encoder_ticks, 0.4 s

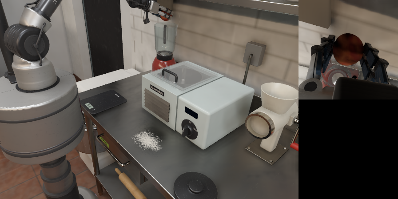R joints -11 41 83 34 -11 -30, 802 126 419, 91 7 -41, 8 -100 0, 65. Torso joints 259. Camera -129 -912 687, 53 67 -52, 79 -62 0
1920,2509,2997,2430,1921,1704,65,259

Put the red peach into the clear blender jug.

1943,2548,2940,2313,2031,1802,61,259
